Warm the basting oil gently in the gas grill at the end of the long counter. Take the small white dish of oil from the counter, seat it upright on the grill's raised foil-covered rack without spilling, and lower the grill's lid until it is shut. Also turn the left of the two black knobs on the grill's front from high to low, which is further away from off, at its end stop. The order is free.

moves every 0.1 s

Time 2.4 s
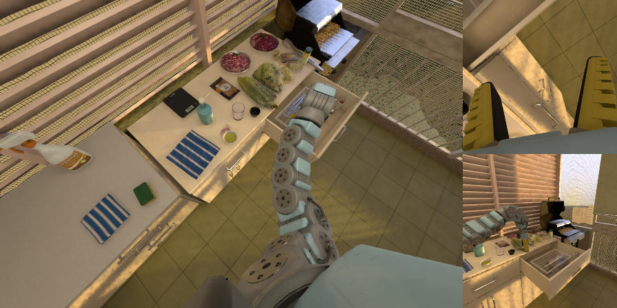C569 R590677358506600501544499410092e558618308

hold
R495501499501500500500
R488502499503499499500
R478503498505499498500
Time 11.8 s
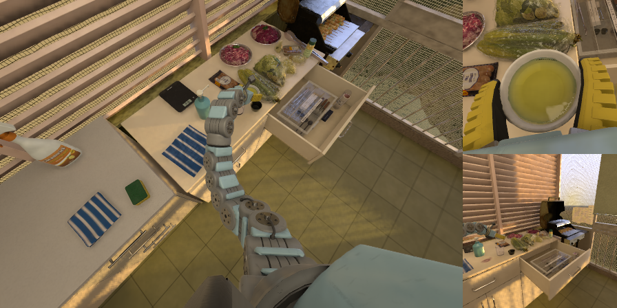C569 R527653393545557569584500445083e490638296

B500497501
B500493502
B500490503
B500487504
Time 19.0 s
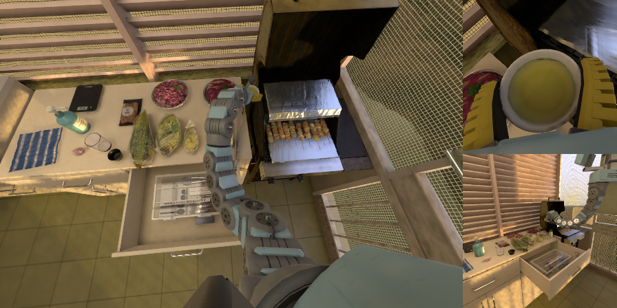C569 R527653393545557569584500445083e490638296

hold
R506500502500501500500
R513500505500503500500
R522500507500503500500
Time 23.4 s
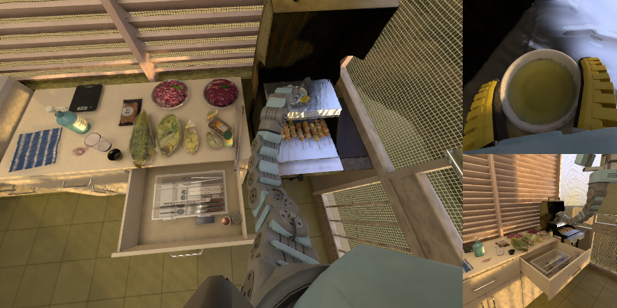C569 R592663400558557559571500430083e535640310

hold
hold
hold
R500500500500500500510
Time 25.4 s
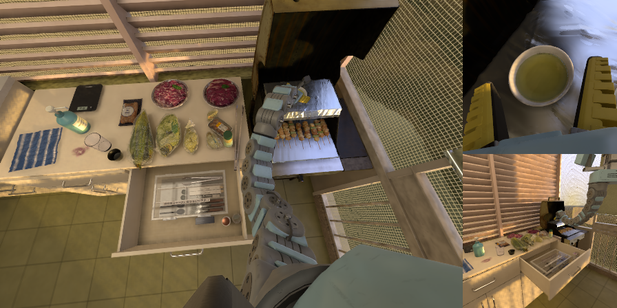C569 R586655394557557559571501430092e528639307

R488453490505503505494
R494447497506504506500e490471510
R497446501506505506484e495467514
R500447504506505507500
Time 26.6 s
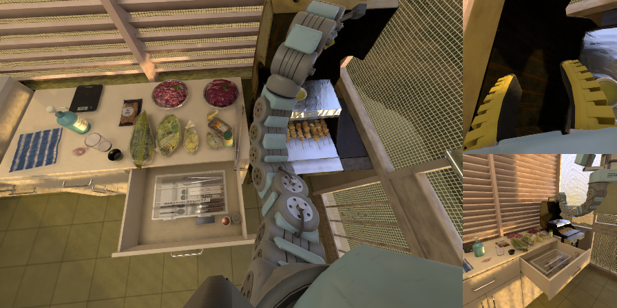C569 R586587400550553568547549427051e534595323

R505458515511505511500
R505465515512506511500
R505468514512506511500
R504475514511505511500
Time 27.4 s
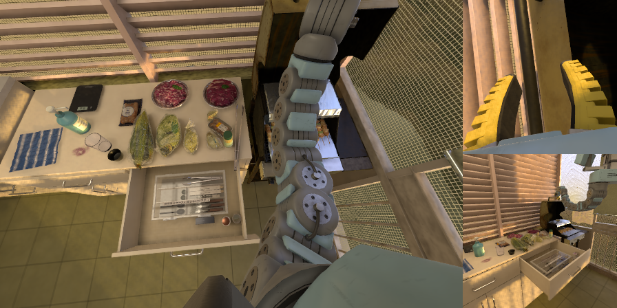C569 R590562413546544577512582445051e548576327

R502497509509504507500
R500498505506502504500
hold
hold
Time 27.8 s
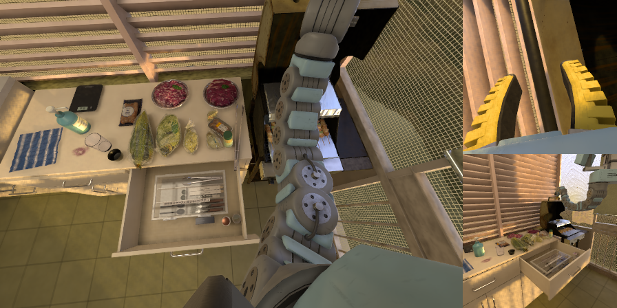C569 R590561415547541578504587451051e548577328

hold
R503502507500500500497
R508504515500500500492
R512506521
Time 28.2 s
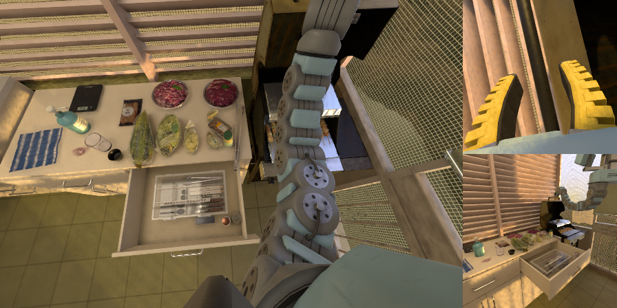C569 R591562417547541578504587452048e550576329

R514510525499499500496
R514511525
R513510520500500500497e515488503
R510509515
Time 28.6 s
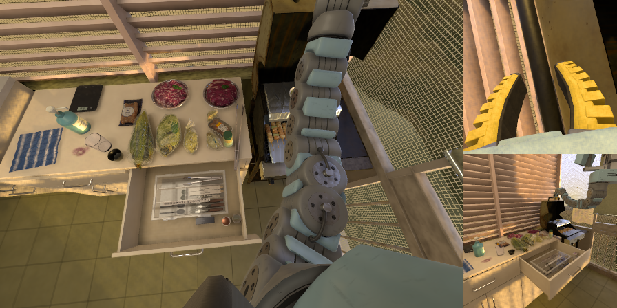C569 R598565429547542578504587451039e557570331

R507508511
R503503506
hold
hold
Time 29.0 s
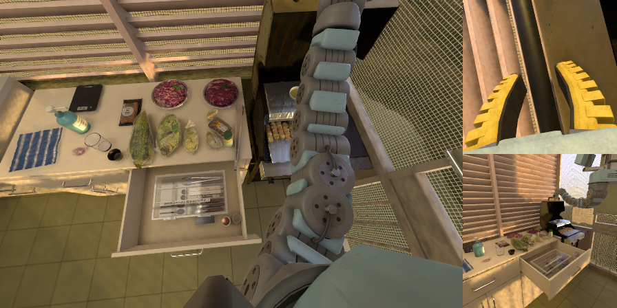C569 R599567432547542578504587451039e559568332

R500500500501499500460
hold
R500500500500500500500
R500500500
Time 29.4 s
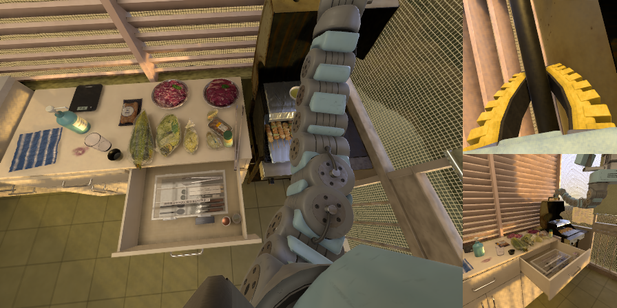C569 R600568432546542578504587451015e559569332

hold
hold
hold
hold
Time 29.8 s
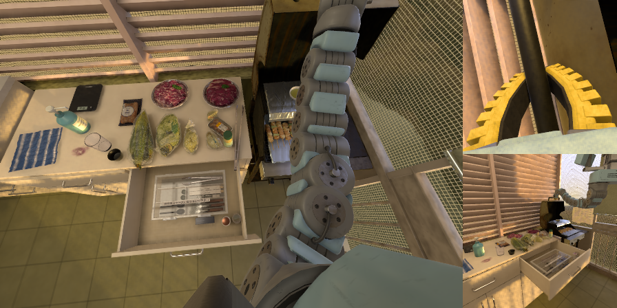C569 R600568432546542578504587451013e559569332

R500498494502501500500
R501497486505501500500
R502498477508502500500
R503498471511503500500
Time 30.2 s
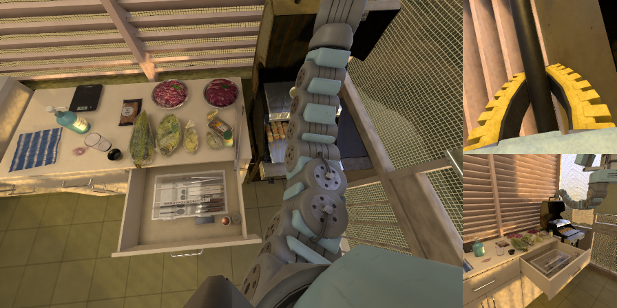C569 R600567428547537580504590456013e558578329

R503499468512503500500
R504500466512503500500
R504502464512504500500
R505504460512504501500
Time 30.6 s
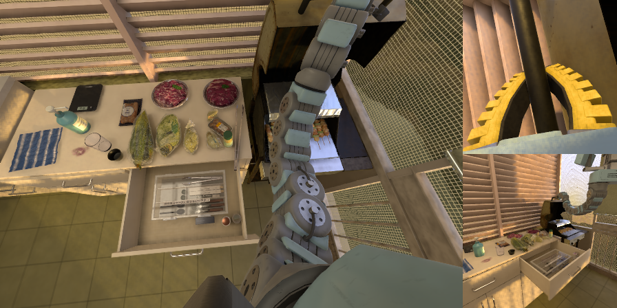C569 R602568411550520584502597475013e551597322

R505506457512503501500
R506509455512503500500
R506511455512503501500e479533475
R506513457511503501500e478528475
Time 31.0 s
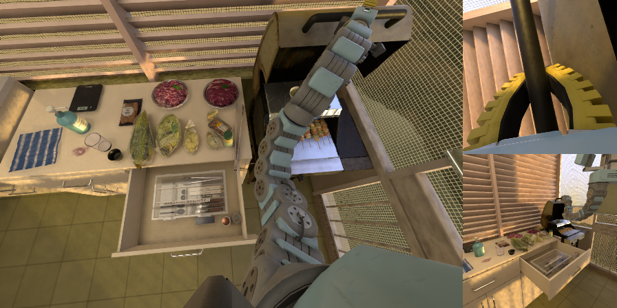C569 R604571391553504584500600495012e544613311

R507515458511503501500
R507518458510502501500
R506519458509502501500
R505520460508502500500
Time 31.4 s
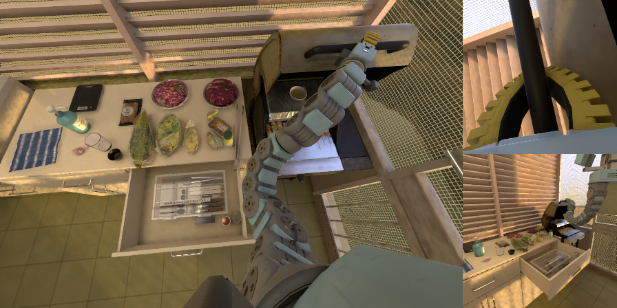C569 R606580371556492582499599510000e537628299

R505520461507501500500e493529470
R505520465506501500500
R504511479
hold
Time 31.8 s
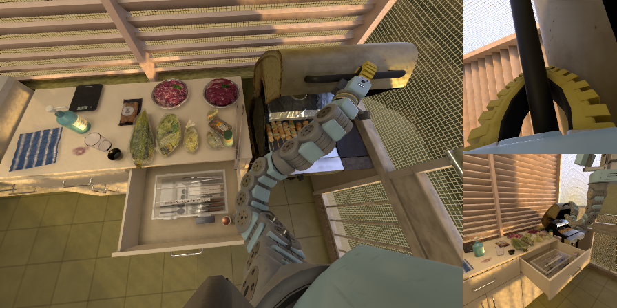C569 R608589356557485581499598519000e535639287

R501498502500500500500
hold
hold
hold
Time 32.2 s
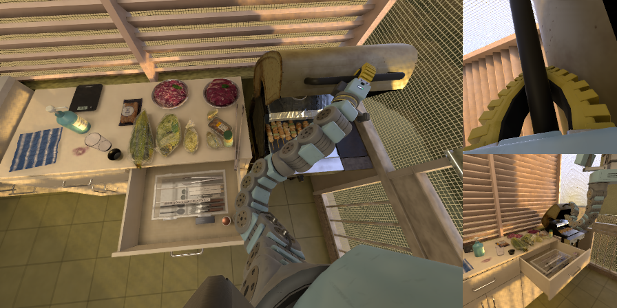C569 R608589356557485580498598520000e535640286

hold
R501501498500500500500
R502506491501501500500
R502513483501501500500
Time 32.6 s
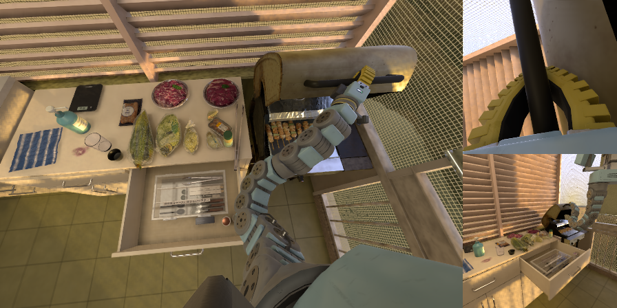C569 R608590355557484580498598521000e535642284

R503518478502501500500
R504524472503501500500
R505528469503501501500e497525467
R505532469e496524465
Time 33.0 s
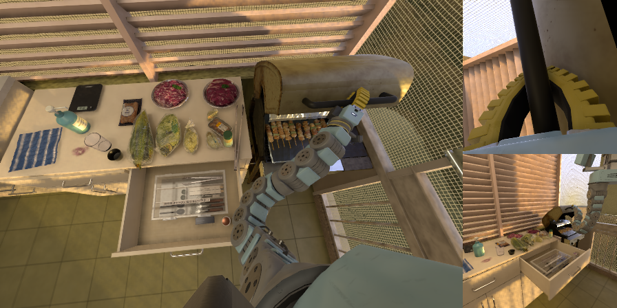C569 R609600343557480580498597525000e536654269

R505533470501502501500e498524462
R506535471e498522462
R506537473e497520463
R506537475498503501500e496517465
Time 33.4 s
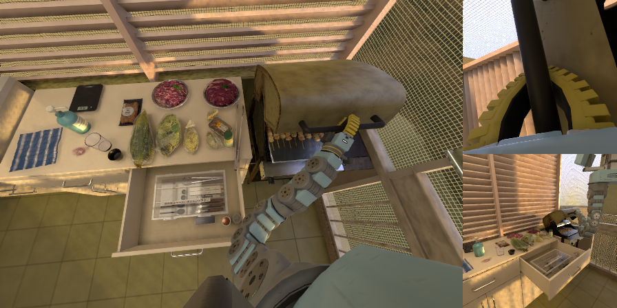C569 R610620328555478580498596528000e538667247

R506537477496503501500
R506537479495504501500
R506540480494504501500
R506542481493503501500
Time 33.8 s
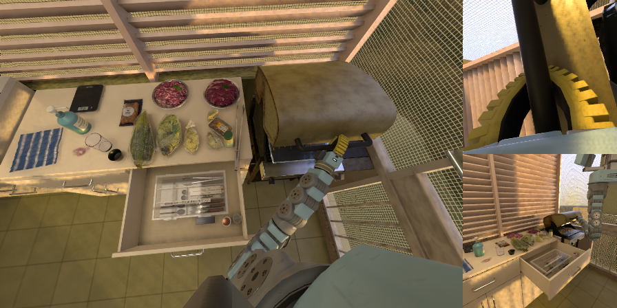C569 R611636320555480581499597525000e542674226

R506542483493503502500
R506544484491503502500
R506544486490503501500
R506544488490503501500
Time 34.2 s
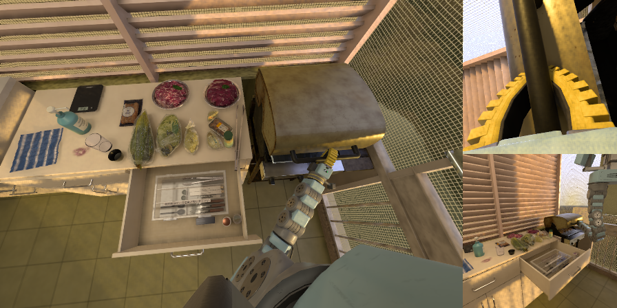C569 R612658314556486582500599517000e544676214

R506540489490503501500
R506533492490503501500
R505527493492502501500
R505519494493502501500
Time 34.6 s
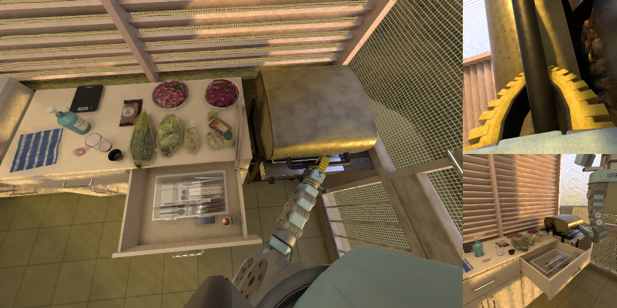C569 R612674312556493582501600508000e545678211

R505513494494502501500
R505509495495502501500
R505508495495502501500
R504505495
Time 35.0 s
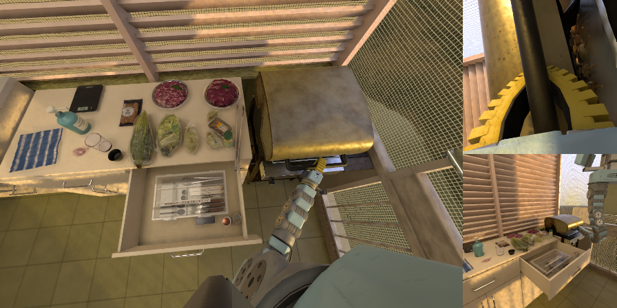C569 R612679312557497582500600503000e544679211

R504504495
R504504496496501500500
R504504496
R504503495
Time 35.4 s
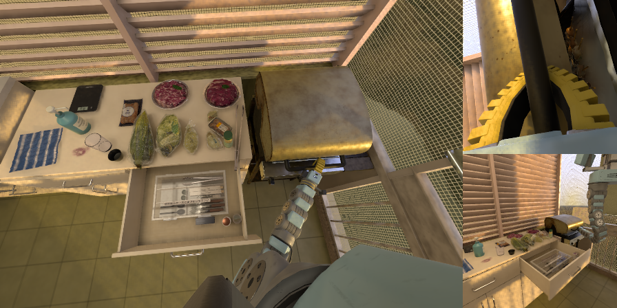C569 R612681312556498583501600501000e544679211

R504503495497502500500
R504503495
R504503496497501500500
R504503496496501500500
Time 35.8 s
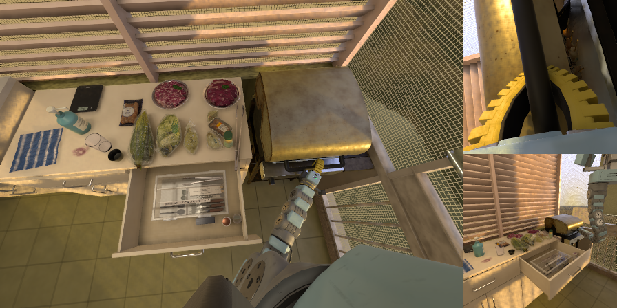C569 R612683312557499582501600501000e544680211

R504502496
hold
hold
R503501496
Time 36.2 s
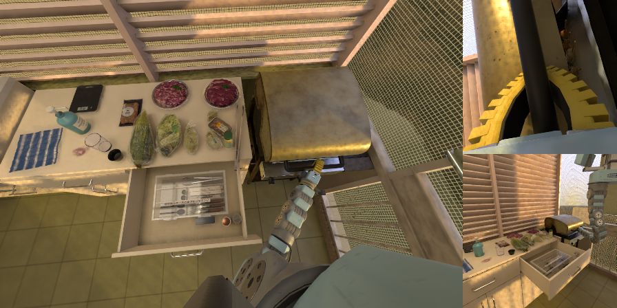C569 R612684312557501582500600499000e544680211

hold
R501500499500500500500
hold
hold
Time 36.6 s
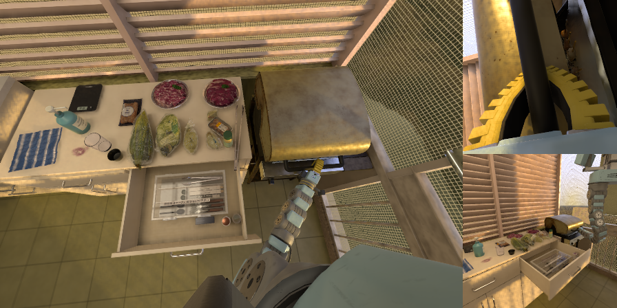C569 R612684312557500582500600500000e544680211

hold
R500500500500500500500
hold
hold
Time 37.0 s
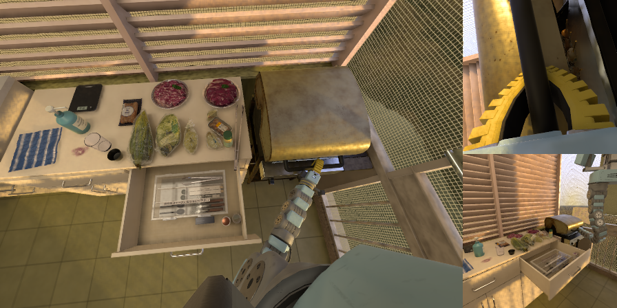C569 R612684312557499582501600500000e544680211

hold
R500500500500500500500
hold
hold
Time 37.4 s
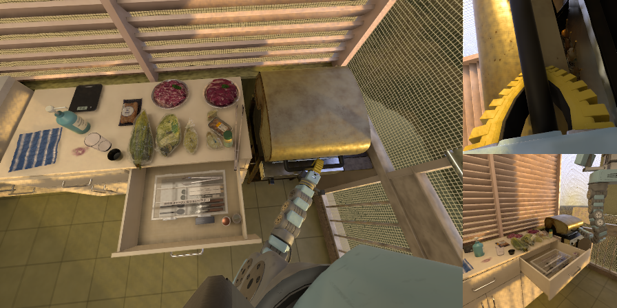C569 R612684312557499582501600501000e544680211

hold
hold
R500500500500500500540
R500500500500500500540
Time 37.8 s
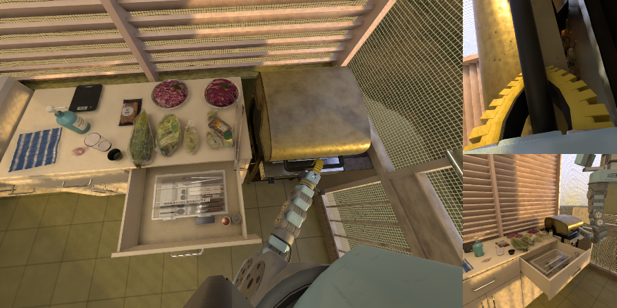C569 R612684312557499582501600501001e544680211

R500500500500500500540
R500500500500500500526
hold
hold
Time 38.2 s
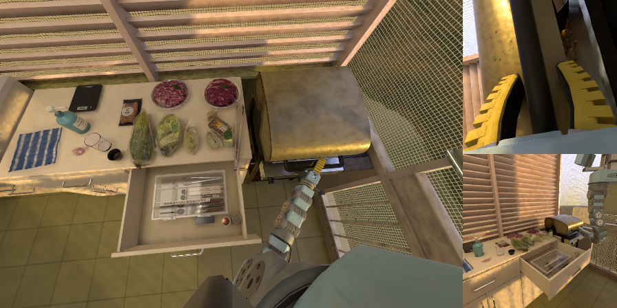C569 R612684312557499582501600501042e544680211

hold
hold
R497500492497501500500
R494500483
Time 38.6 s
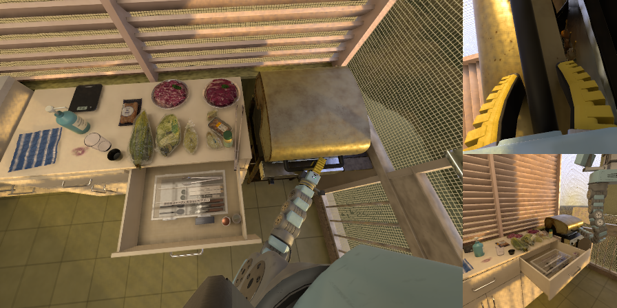C569 R612684311557500582501600500042e543680210

R488501475498500501500
R485503470500499501500
R481511466501496503500
R480521465502493505500
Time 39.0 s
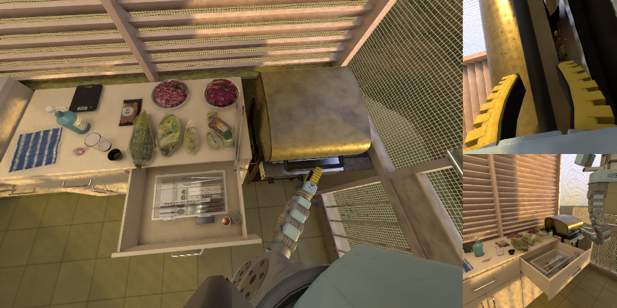C569 R605686298555503583498600497042e539676196

R479529469503492506500
R476534474503491507503
R476537479502491508500
R474538481502490508500
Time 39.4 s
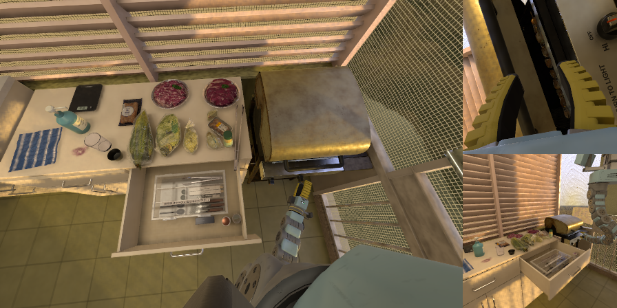C569 R595700285543506590487599500046e544672181

R473538485503489508500
R472537488503489509500e509509492
R470535490502488510500e507511496
R469531492502488510500
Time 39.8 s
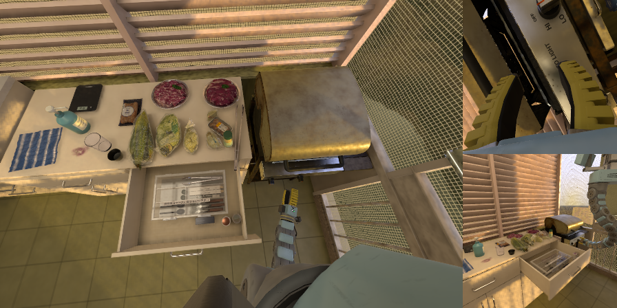C569 R582717279527507596473596501046e549676176

R473524495503487510500
R474521497502487510500
R475516499502487510500
R476511500503488510500
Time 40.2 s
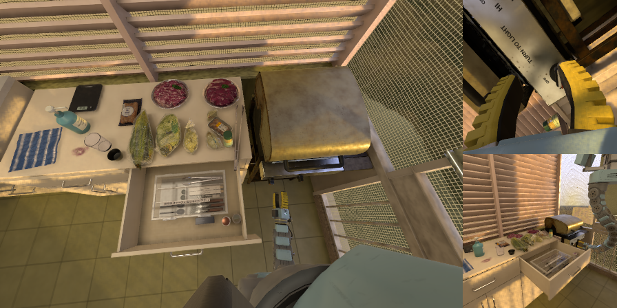C569 R571725277509505599461592499046e555679178

R481507502502490509500
R486503502501492506500
R491500502501495503500
hold
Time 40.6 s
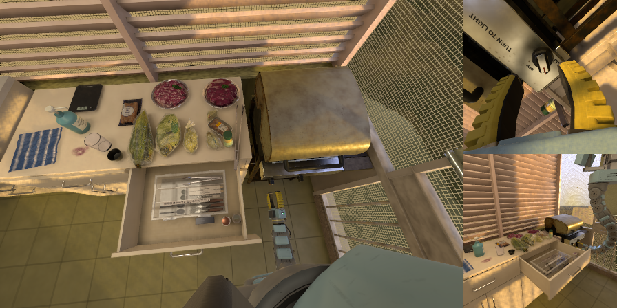C569 R563728278495502600451587495046e559680180

hold
hold
R500500507500500500497
R498501514501499501495
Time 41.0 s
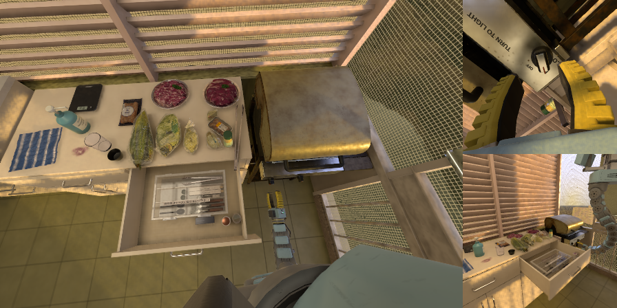C569 R563728279494502600451587495044e559680181

R497501522
R497501525500500500496
R498501523
R499501519499500500497
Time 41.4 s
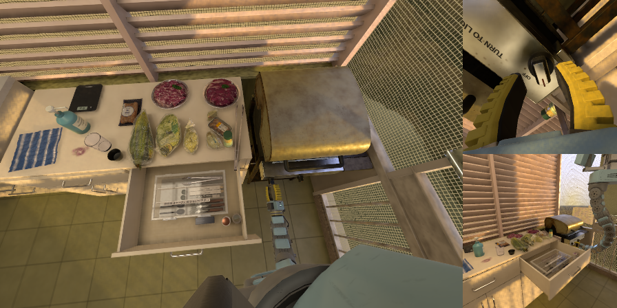C569 R562728288493501600450587496039e558683189

R499501515
R499500512
R500500506
hold
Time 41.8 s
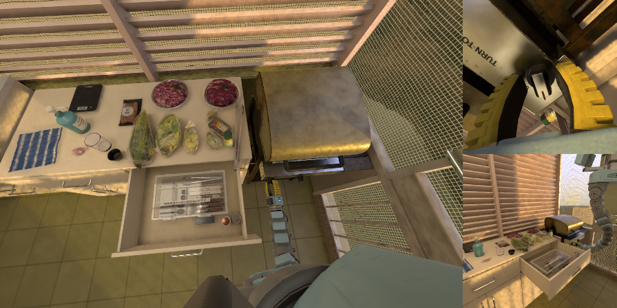C569 R561728294493501600450586495037e558684193

R500500499500500500462
hold
hold
hold
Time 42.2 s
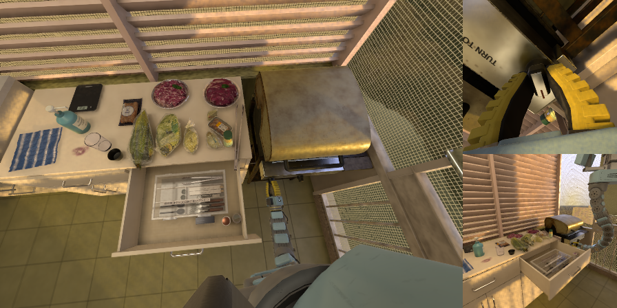C569 R561729294493502600450586495016e558684193

hold
hold
R501499503501500493500
R501499503502500487500
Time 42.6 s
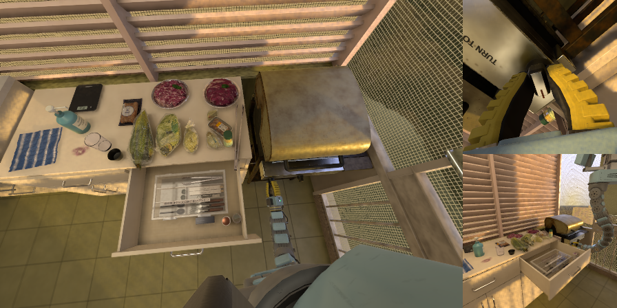C569 R561729294493502600451587495015e558684193

R501499503502500484500
R501499503502500482500
R501499503502501481500
R501499503502501481500
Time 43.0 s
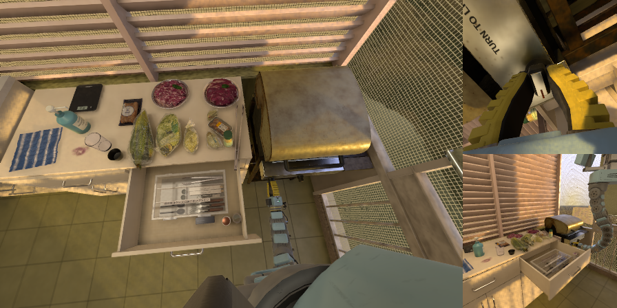C569 R561729294494501600474597498015e556685193

R501499503501501482500
R501499503501501482500
R501498503502501481500
R501498503502501481500
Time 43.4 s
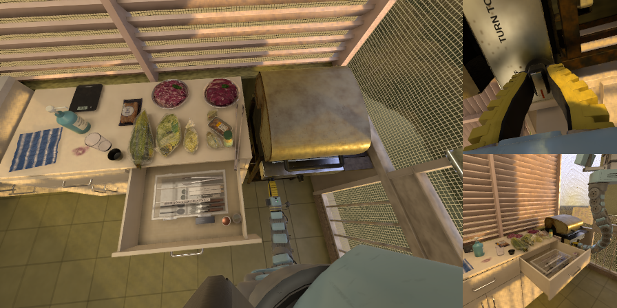C569 R561729294494500600505600500015e555685193

R501498503502501482500
R501498504502501482500
R501498504502501481500
R501498503502501481500
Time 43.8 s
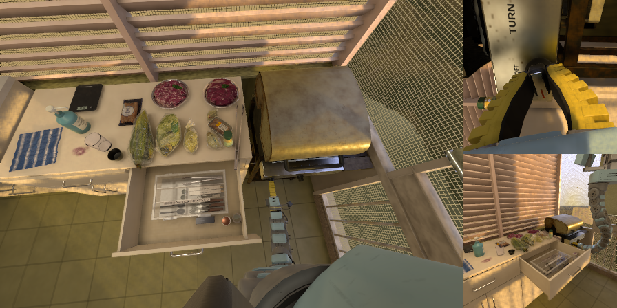C569 R561729294494500600532595502015e553686193

R501498503503501482500
R501498504503500484500
R501498504502500487500
R501498503501501489500
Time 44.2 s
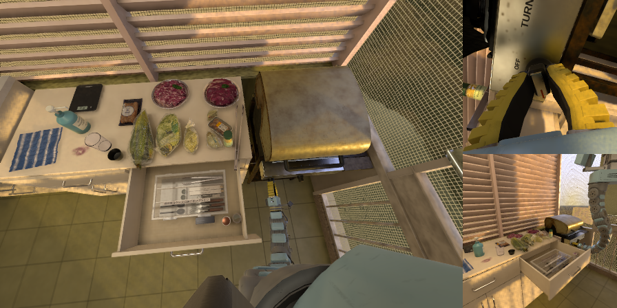C569 R561729294494499600553585504015e552686194

R501498503501501490500
R501498503502500492500
R500498504501500494500
hold
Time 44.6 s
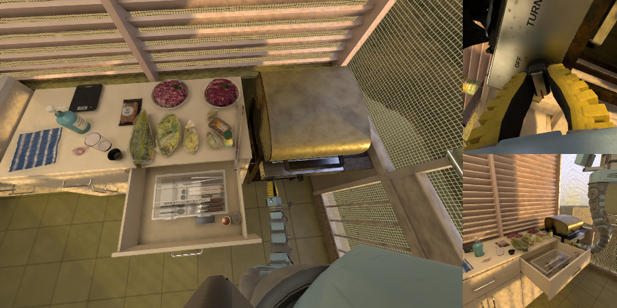C569 R561729294494499600561579504016e551687194

R500498503
hold
R500500501500500500500
hold
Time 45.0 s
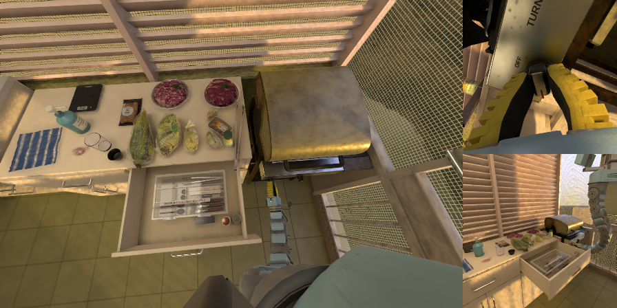C569 R561729293494499600561579504016e551686194

hold
hold
R500500501500500499529
hold
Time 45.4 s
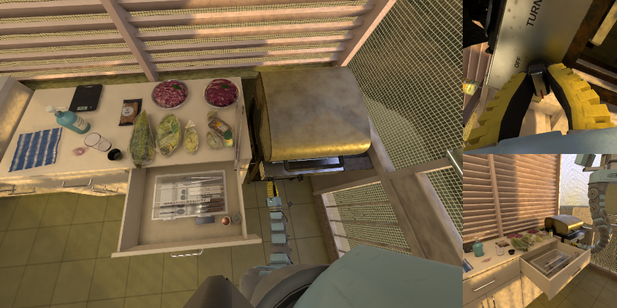C569 R561729294494499600561579504023e551686194

hold
hold
R500499500500500500540
R500499496501500498540
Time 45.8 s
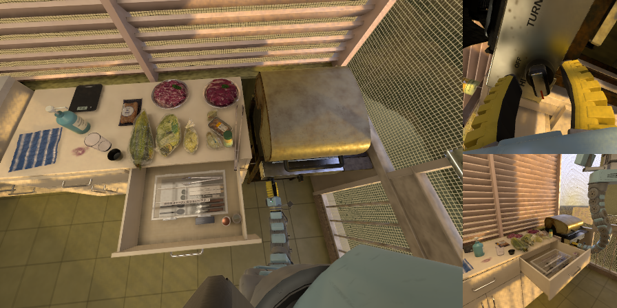C569 R561729293494499600561579504060e551686194

R501498491501500498540
R501498481
R502497472
R502496468
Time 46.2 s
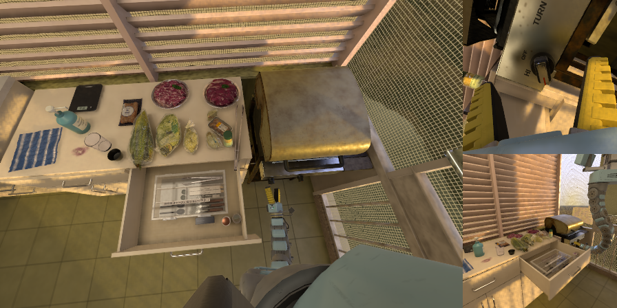C569 R562728286494499600562578505092e551685187

R502495470
R501496476
R501497484
R501498492
